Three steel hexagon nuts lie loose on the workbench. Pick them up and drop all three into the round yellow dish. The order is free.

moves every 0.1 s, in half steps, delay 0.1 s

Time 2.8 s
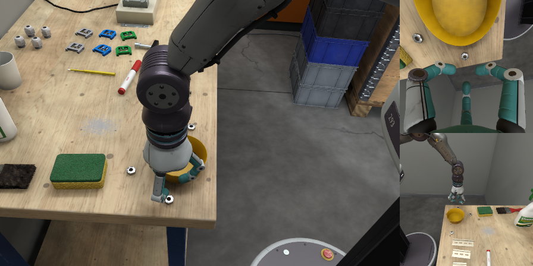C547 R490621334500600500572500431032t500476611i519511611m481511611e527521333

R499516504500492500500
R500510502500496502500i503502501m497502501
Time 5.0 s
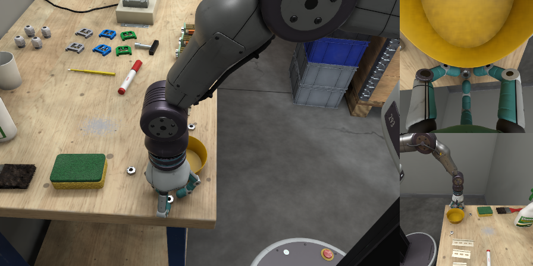C547 R490633335500600500576500435023t500483611i516509611m484509611e525530333

Rt500503500i496498500m504498500
Rt500503500i496498500m504498500
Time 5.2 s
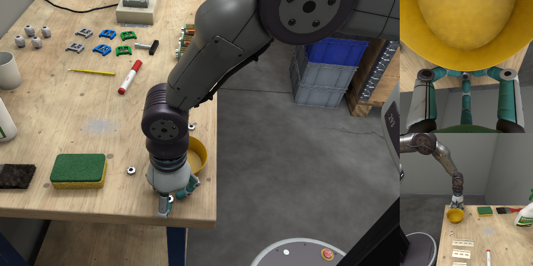C547 R490634335500600500576500435019t500484611i514508611m485508611e525531333

Rt500504500i496497500m504497500
Rt500504500i496497500m504497500
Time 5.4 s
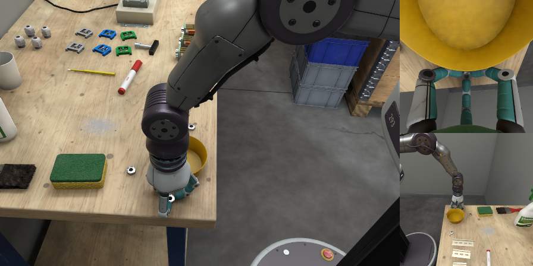C547 R490634335500600500576500435015t500486611i512507611m487507611e525531333

Rt500500499i498499499m502499499
Rt500502497i496497496m504497496
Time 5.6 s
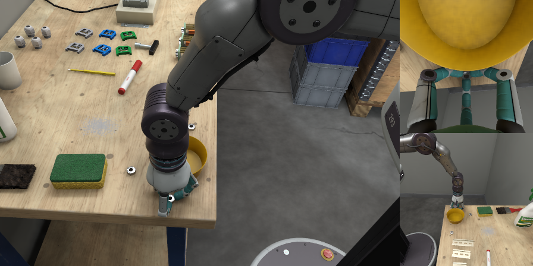C547 R490634335500600500576500435013t500487612i512507612m488507612e525531333

Rt500504496i493496494m507496494
hold
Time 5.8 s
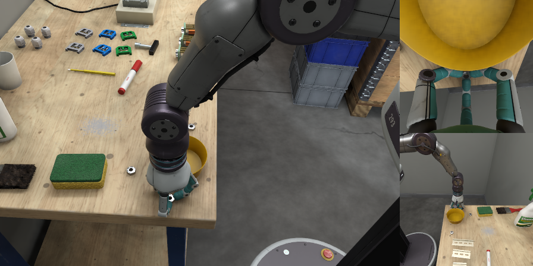C547 R490634335500600500576500435012t500487611i511506611m489506611e525531333

hold
R502494502500502500500
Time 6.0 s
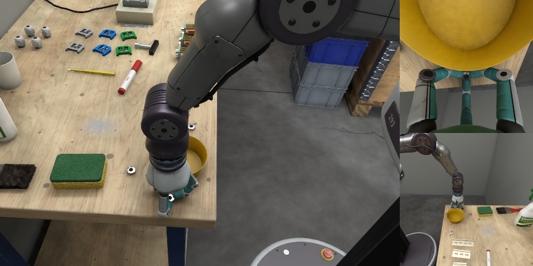C547 R490634335500600500576500435012t500487610i511506611m489506611e525531333

R502486502500506500500
R502474502500512500500
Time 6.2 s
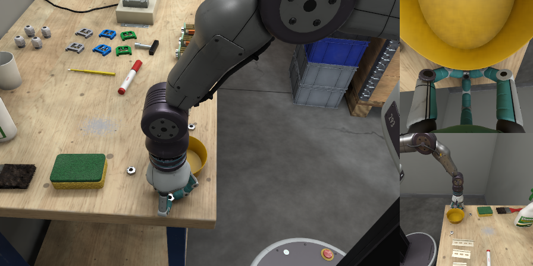C547 R490632335500600500575500434012t500487610i511506611m489506611e525530333

R503462505500518500500
R505450509500520500500
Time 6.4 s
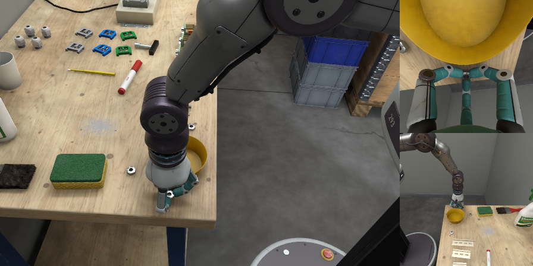C547 R490630335500600500572500430012t500487610i511506611m489506611e525528333

R506440515500520500500
R511440530500518500500
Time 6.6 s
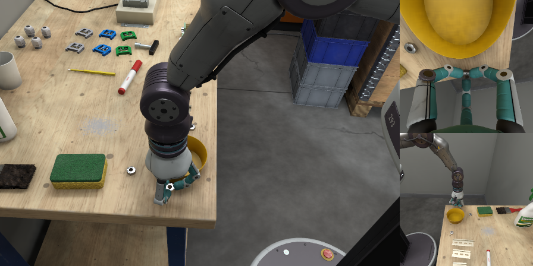C547 R490622336500600500565500424012t500487610i511506611m489506611e527521334

R516448549500518500500
R518480562500520500500
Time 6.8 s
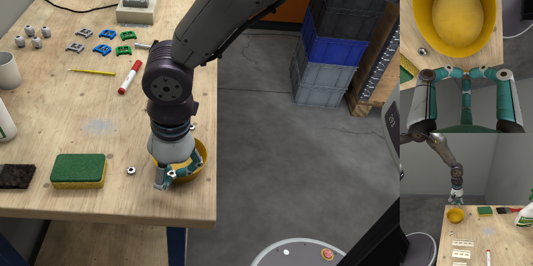C547 R491618340500600500561500421012t500487610i511506611m489506611e528518336

R517514566500520500500
R516532553500518500500
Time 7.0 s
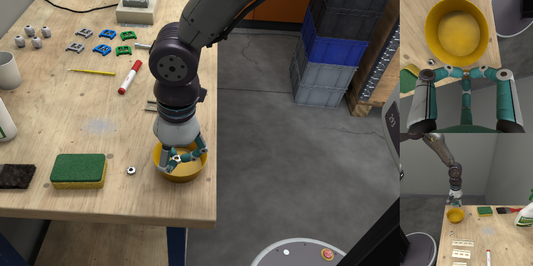C547 R493617346499600500555500416012t500487610i511506611m489506611e530515340

R512534536500518500500
R509526522500514500500
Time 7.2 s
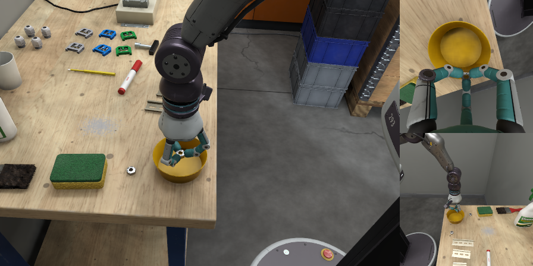C547 R495621352500600500547500412012t500487610i511506611m489506611e529519345

R504516511500508500500
R503508505500504500500
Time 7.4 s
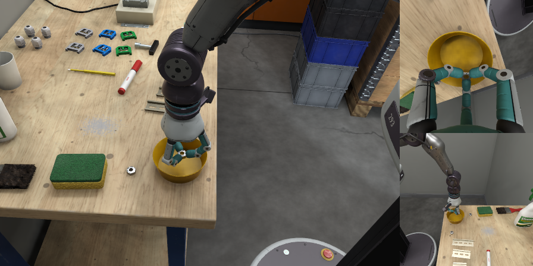C547 R495623354500600500544500410012t500487610i511506611m489506611e529520346

R502502500
hold
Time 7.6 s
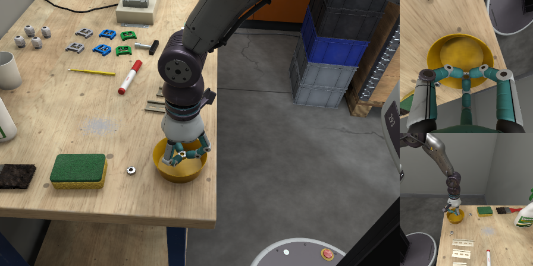C547 R495624354500600500543500410012t500487610i511506611m489506611e529521346

hold
R502502502
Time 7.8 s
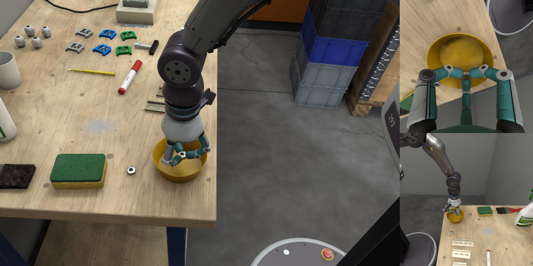C547 R495624353500600500544500410012t500487610i511506611m489506611e529521346

R502506500t500503499i495497497m505497497
R502508500t500501500i498499499m502499499
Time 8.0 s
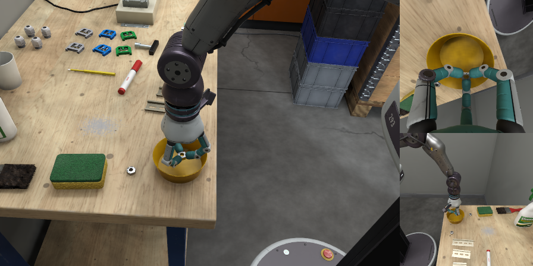C547 R495624354500600500544500410012t500487610i511506611m489506611e529521346

R502506500t500499500i501501500m499501500
Rt500497500i503502500m497502500
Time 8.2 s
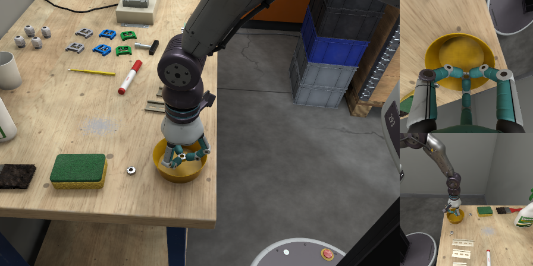C547 R495625353500600500544500410013t500487611i511507611m489507611e528522346

Rt500496500i503502500m497502500
hold
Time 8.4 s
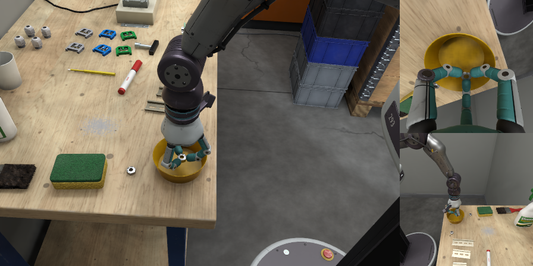C547 R495626353500600500544500410018t500484611i513508611m486508611e528522346

Ri502501500m498501500
hold
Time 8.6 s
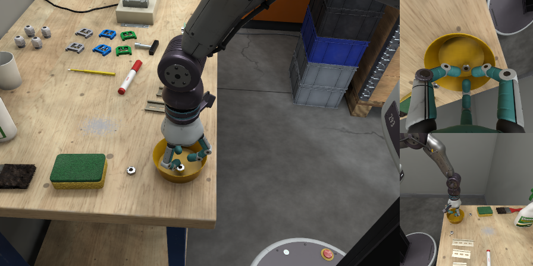C547 R495626353500600500544500410020t500483611i514508611m485508611e528522346

hold
R498494502500506500500
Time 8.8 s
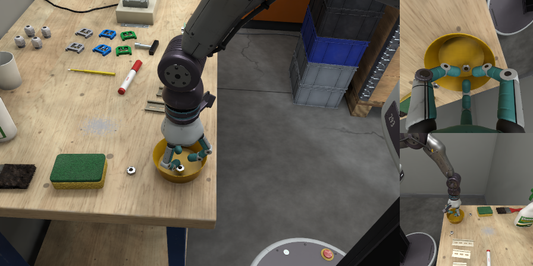C547 R495626353500600500544500410022t500482611i515509611m485509611e528522346

R490486500500512502500t500497500i502501500m498501500
R474482498499518504500
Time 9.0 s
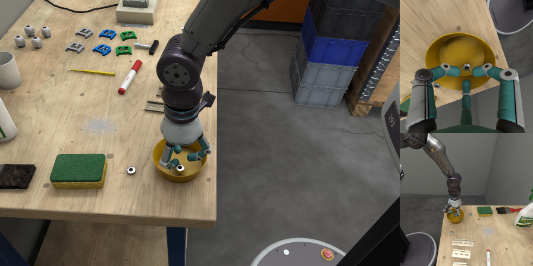C547 R494624353500600500540500408023t500482611i516509611m484509611e528522346

R456482495501524504500t500498500i502501500
R436484493499528506500
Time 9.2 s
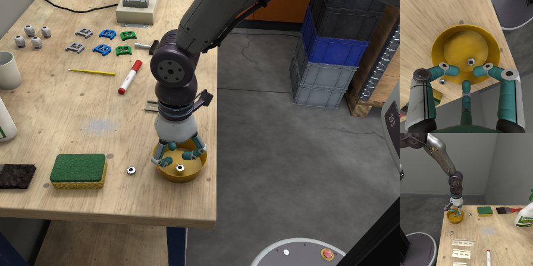C547 R491623353498600500534501406025t500480611i517510611m483510611e528522345

R422490491499528508500
R426498492499528508500
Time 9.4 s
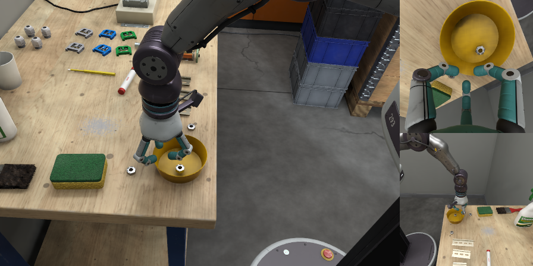C547 R483621352496600501523502403026t500480611i517510611m483510611e527525344

R440506494499528506500
R460512495499522506500
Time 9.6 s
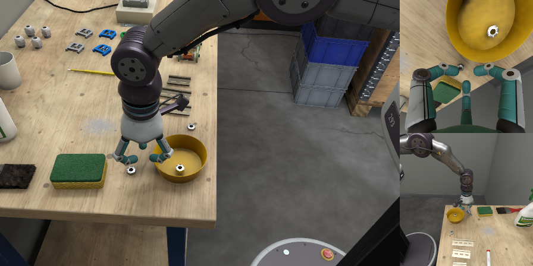C547 R475622351494600501513502401027t500480611i517510611m483510611e525531343

R476514498499514504500
R490512500
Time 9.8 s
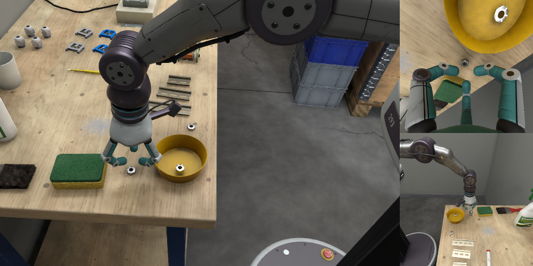C547 R471623351493600501505502400027t500480611i517510611m483510611e524536342

R498508502500504502500
R500504502
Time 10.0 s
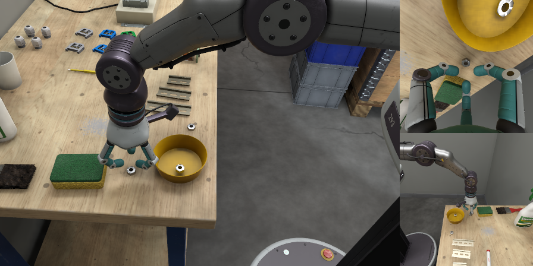C547 R470625351493600501503501400027t500480611i517510611m483510611e524540342

R502502502
hold
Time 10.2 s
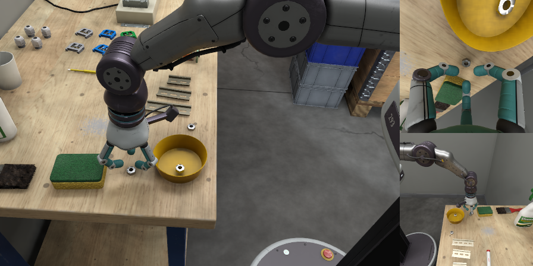C547 R470625351492600501503501400027t500480611i517510611m483510611e524540342

hold
hold
R504508503
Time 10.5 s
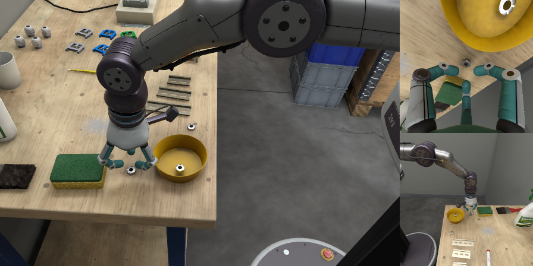C547 R470625351492600501503501400027t500480611i517510611m483510611e524541342

R504518503
R503528505
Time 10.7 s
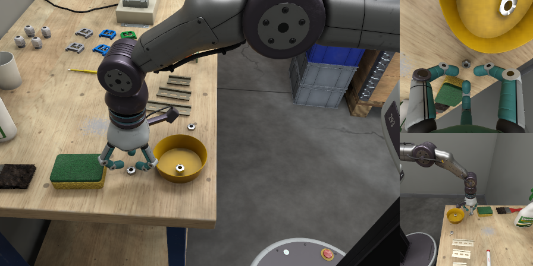C547 R470627351492600501503501400027t500480611i517510611m483510611e524541342

R501532504t500506500i496498500m504498500
R504528503
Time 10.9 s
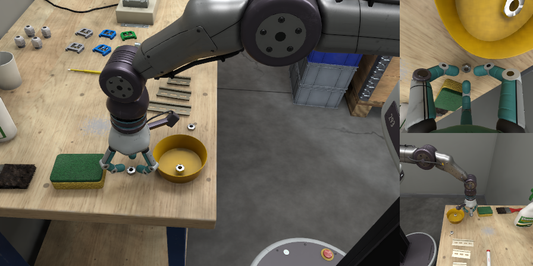C547 R470630351492600501503501400026t500480611i517510611m483510611e524544342

R504518503t500505500i496498500m504498500
Rt500503500i496498500m504498500
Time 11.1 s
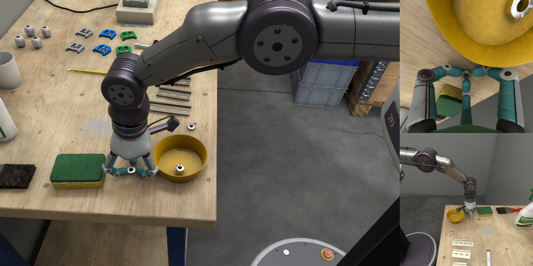C547 R470633351492600501503501400019t500485611i515508611m486508611e524547343

Rt500503500i496498500m499500500
R502500500t500498500i496498500
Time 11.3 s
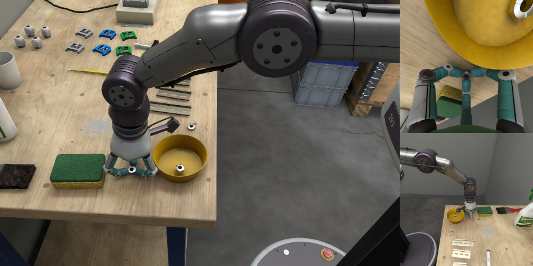C547 R470633351492600501503501400016t500486611i513507611m487508611e524548343

Ri496498500
Ri498499500
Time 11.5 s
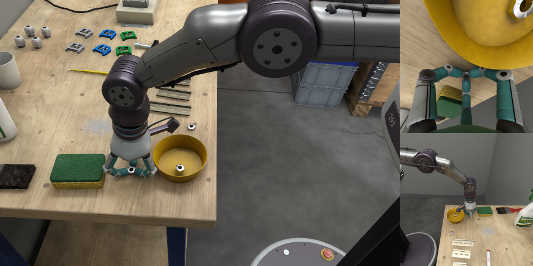C547 R470633351492600501503501400016t500485611i510506611m486508611e524548343

Rt500503499i498499498m503498498
Rt500505498i497498497m505497497
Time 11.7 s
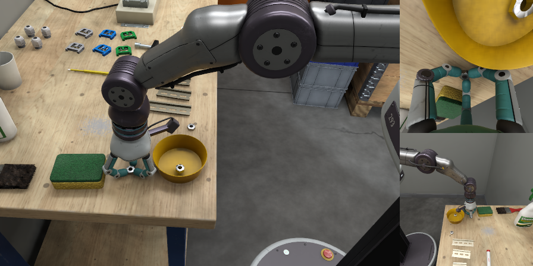C547 R470633351492600501503501400015t500485611i509505611m486508611e524548343

Rt500504499i498499498m504498498
Rt500503499i498499498m504498498
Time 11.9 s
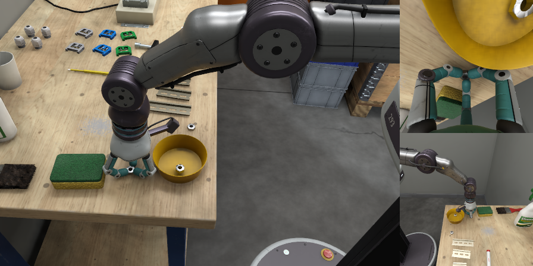C547 R470633351492600501503501400013t500486611i509505610m486508610e524548343

Ri497498498m505497498
Rt500503498m506497497
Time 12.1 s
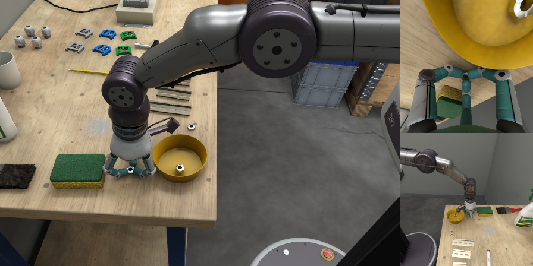C547 R470633351492600501503501400013t500487611i509505610m486508611e524548343

R504494503
R504486503500502500500t500503498i496498497
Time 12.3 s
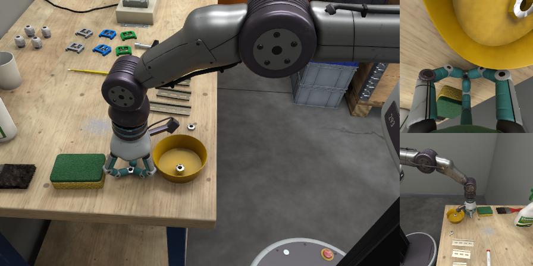C547 R470633351492600501503501400012t500487610i509505610m487507611e524548343

R506472503500506500500
R512460504498510498500m505498497
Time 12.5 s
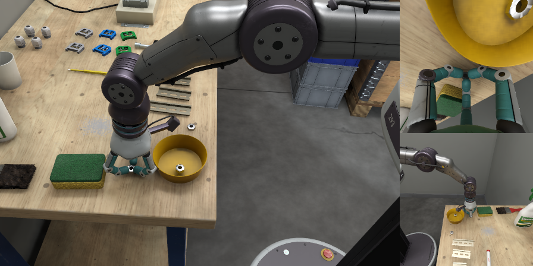C547 R470631351492600501501501400011t500487610i509505610m488507610e524547343

R527452509499510496500t500503498i495498497m505498497
R542450515499510496500m505498497
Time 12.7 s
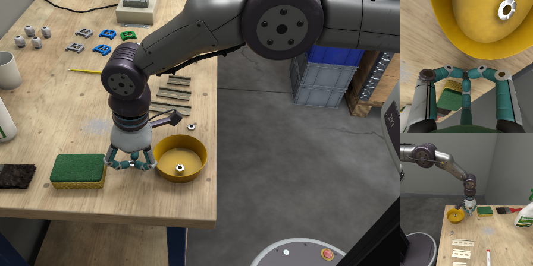C547 R472627352493600501497501400011t500487610i509505610m488507610e524542343

R563464523499510494500t500504498m506498497
R575482525499510494500i494497496m507497496
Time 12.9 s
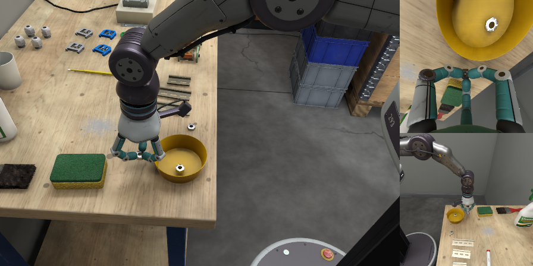C547 R477622353495600501494501400011t500487610i509505610m488507610e525533344

R567500521499510494500i494497496m507497496
R554512519499508494500i494497496m507497496
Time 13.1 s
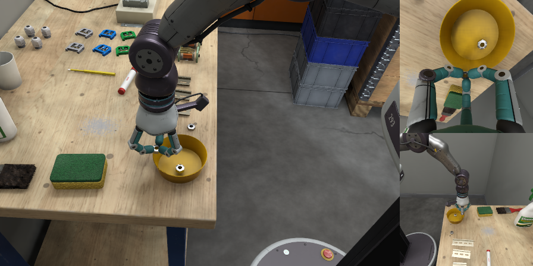C547 R485621356497600501490500400011t500487611i509505610m488507611e527525346

R535516512499506496500i494497496m507498496
R517514507499504496500i494497496m507498496
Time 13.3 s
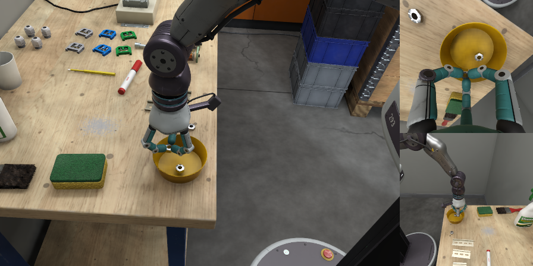C547 R490622357499600500487500401011t500487611i509505610m488507611e528523347

R508508503t500504497m507498495
Ri494497496m507498495
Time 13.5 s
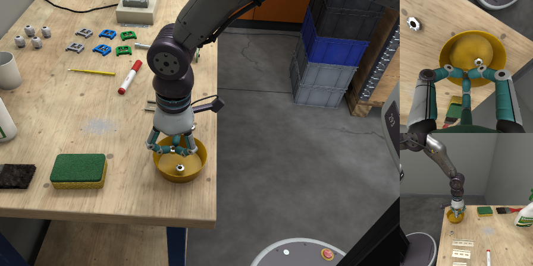C547 R491624358500600500486500401011t500487611i509505610m488507611e528524348

Ri494497496m507498496
Ri494497496m507498496
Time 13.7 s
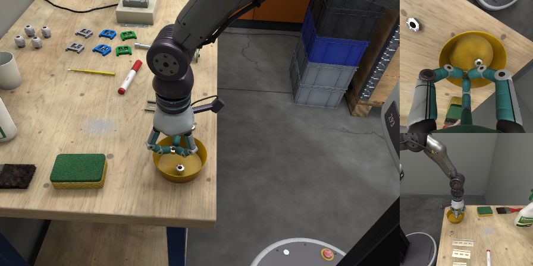C547 R491624358500600500486500401011t500487610i509505610m488507610e528524348

Ri494497496m507498496
R502502500i494497496m507498496
R502506500t500503498i496498497m505499497
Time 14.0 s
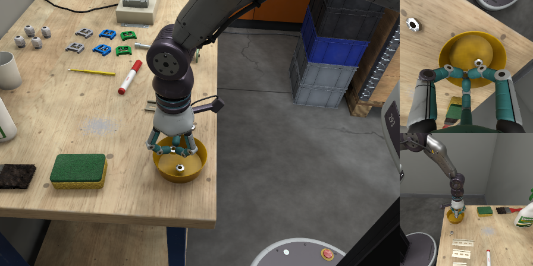C547 R491624358500600500486500401011t500487610i509505610m488507610e528524348

R502508500t500501499i498499499m502499499
R502506500t500499500i501501500m499501500
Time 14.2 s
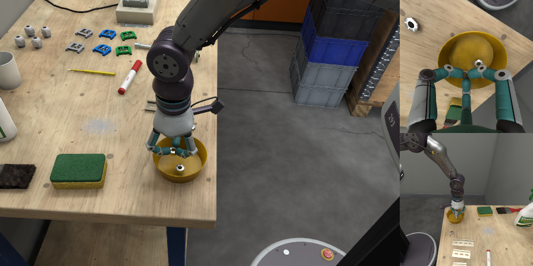C547 R491625357500600500486500401011t500487610i509505610m488507610e528525348

Rt500497500i503502500m497502500
Rt500495500i504502500m496502500
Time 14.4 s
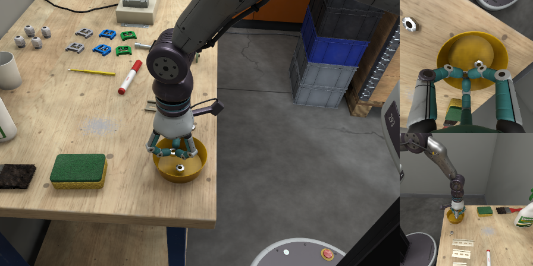C547 R491626357500600500486500401013t500486610i510506610m487508610e528525348

Ri506503500m498501500
Ri505503501
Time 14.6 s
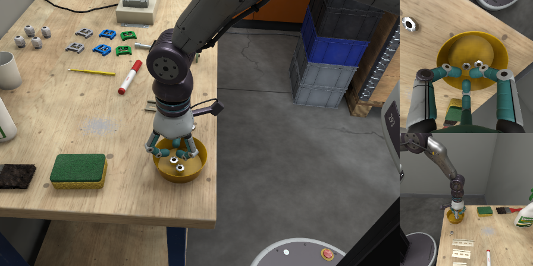C547 R491626357500600500486500401018t500483610i512507610m485509610e528525348

R502498502500502502500t500499501i503502501m500500501
R503492505
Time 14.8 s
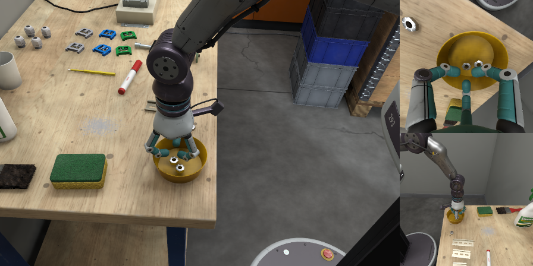C547 R491625357500600500486500401022t500482610i515508611m485509610e528525348

R506484511500504500500t500496500i504502500m496502500
R510480526500508500500t500496500m496502500
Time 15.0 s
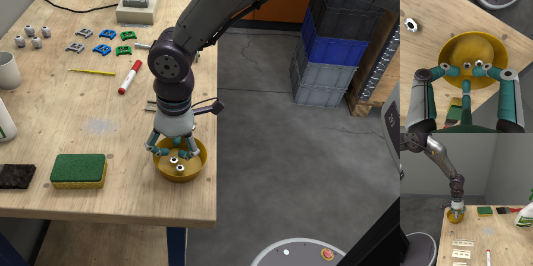C547 R492624358500600500484500401024t500481611i516509611m484509611e528524349

R515480545500510500500
R523488567500512500500
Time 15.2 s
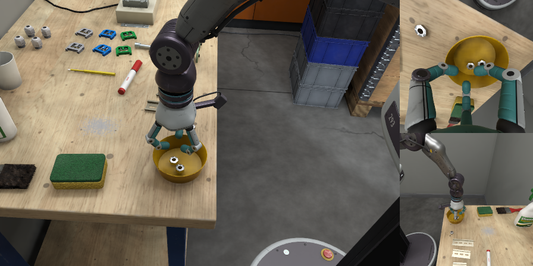C547 R493622363500600500480500402029t500478611i518511611m481511611e530522352

R527498580500512500500
R526506575500512500500
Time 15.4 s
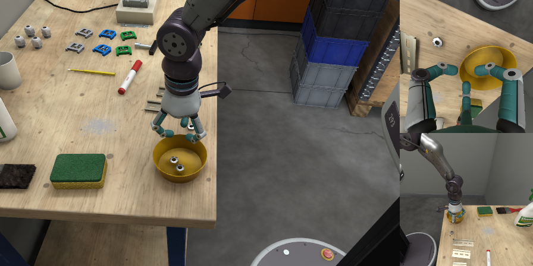C547 R496622371500600500476500403030t500478611i519511611m481511611e531522357

R522512562500512500500
R515512545500508500500
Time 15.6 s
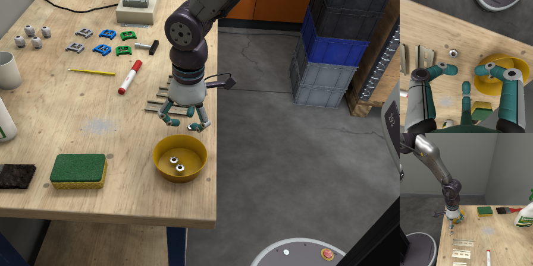C547 R498623378500600500471500404031t500478611i519511611m481511611e533523361

R510512528500506500500
R506508515
